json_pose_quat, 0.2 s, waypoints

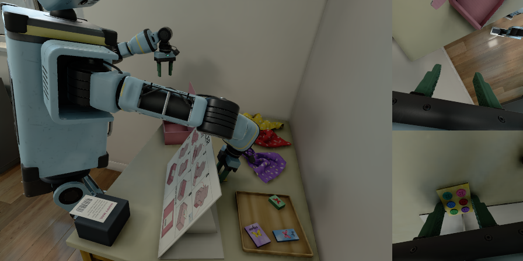R 429 -354 15, -31 17 -93, -47 -88 0, 49. L 528 252 268, -2 -1 -100, -100 0 2, 58. Base. Camera -113 -838 652, 55 66 -51, 79 -61 7
{"right": {"position": [0.429, -0.354, 0.015], "rotation": [0.043, -0.954, 0.239, 0.176], "gripper": 0.049}, "left": {"position": [0.528, 0.252, 0.268], "rotation": [0.011, 0.707, -0.707, -0.006], "gripper": 0.058}, "base": [0.000, 0.000, 0.000]}

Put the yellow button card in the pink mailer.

{"right": {"position": [0.427, -0.355, 0.013], "rotation": [0.038, -0.953, 0.241, 0.177], "gripper": 0.046}, "left": {"position": [0.528, 0.251, 0.269]}}
